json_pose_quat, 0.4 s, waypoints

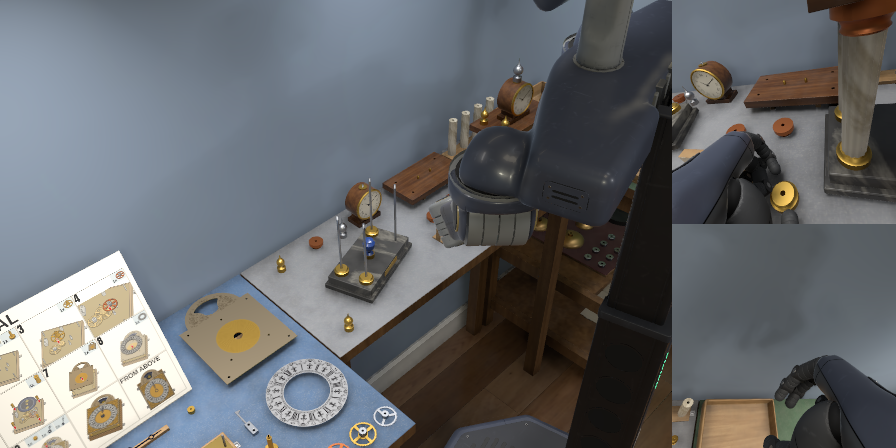R 347 -684 1212, 1 0 -100, 70 -72 1, 37, tips 15 21 124, 23 72 125, 6 73 125, -10 41 66, -22 39 59. L 292 -315 826, 12 -35 -93, -96 -27 -2, 25, tips 16 -19 106, 16 -74 107, 6 -44 74, -10 -40 66, -21 -40 59. Base. Camera -199 930 1889, 47 -61 -63, -82 -57 -7
{"right": {"position": [0.347, -0.684, 1.212], "rotation": [0.002, 0.927, 0.375, 0.003], "gripper": 0.037, "thumb": [0.015, 0.021, 0.124], "index": [0.023, 0.072, 0.125], "middle": [0.006, 0.073, 0.125], "ring": [-0.010, 0.041, 0.066], "little": [-0.022, 0.039, 0.059]}, "left": {"position": [0.292, -0.315, 0.826], "rotation": [0.106, 0.783, -0.593, 0.157], "gripper": 0.025, "thumb": [0.016, -0.019, 0.106], "index": [0.016, -0.074, 0.107], "middle": [0.006, -0.044, 0.074], "ring": [-0.010, -0.040, 0.066], "little": [-0.021, -0.040, 0.059]}, "base": [0.000, 0.000, 0.000]}

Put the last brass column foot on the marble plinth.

{"right": {"middle": [0.006, 0.072, 0.125], "ring": [-0.010, 0.040, 0.066]}, "left": {"position": [0.293, -0.315, 0.816], "thumb": [0.017, -0.019, 0.106], "ring": [-0.010, -0.040, 0.065]}}
